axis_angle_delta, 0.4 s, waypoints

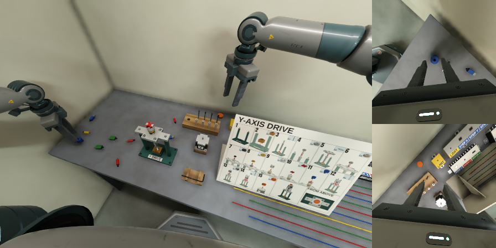R 625 -108 1007, 0 0 -100, -87 -50 0, 61. L 435 619 839, 0 -1 -100, 78 63 -1, 46. Base. Head 9 50. Camera 131 14 1397, 63 10 -77, 15 -99 0

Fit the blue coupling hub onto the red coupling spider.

right position: 0.0 0.0 0.0
left position: 0.2 0.1 -3.7; rotation: 0.08 -0.09 -0.99 1.6
base: 0.0 0.0 0.0
head: 0.0 -0.1
